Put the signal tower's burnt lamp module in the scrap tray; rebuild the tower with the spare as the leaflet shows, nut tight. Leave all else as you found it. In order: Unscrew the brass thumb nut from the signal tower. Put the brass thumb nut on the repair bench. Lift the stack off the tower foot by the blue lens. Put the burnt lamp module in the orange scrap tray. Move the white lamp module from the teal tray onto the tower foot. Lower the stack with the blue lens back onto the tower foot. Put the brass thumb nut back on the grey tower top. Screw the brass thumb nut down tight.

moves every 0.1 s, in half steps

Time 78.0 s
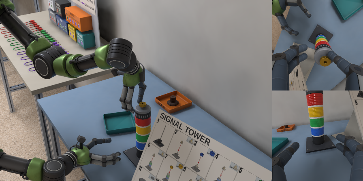C530 R475712511593508535536499407084t500448645i512550647m488550647e348682489 L498670519500600500555500584046t500532645i512469647m488469646e420642553

L512498500502564500500
L513498510500596500500t500499500
L513498506498610500500t500497500
L506498499498616500500t500496500
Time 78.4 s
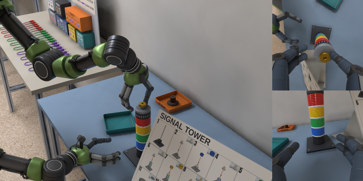C530 R475712511593508535536499407084t500448645i512550647m488550647e348682489 L500670521499600500588501547050t500536646i512469647m488469646e419646556

L495498493498616498500t500495500
L482498498500616498500t500494500
L474498501500610498500t500492499
L481498487498580498500t500490499
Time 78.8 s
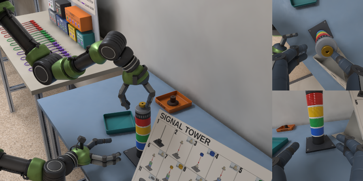C530 R475712510593508535536499407084t500448645i512550647m488550647e348682489 L499670520500600501599500486052t500538646i512469647m488469646e415653562

L497500475498538500500t500488498
L524498485498470500500t500488498
L545498508500412500500t500496499
L536498535500374500500t500503500
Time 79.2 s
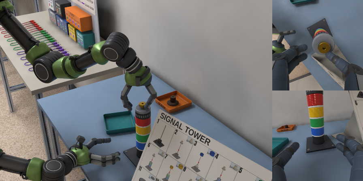C530 R475712511593508535536499407084t500448645i512550647m488550647e347682489 L501670518499600500600501495041t500527645i512469647m488469646e417650560

L508498547500358498500t500505501
L469498534500352498500
L446496509503358496500
L458494478502396498500
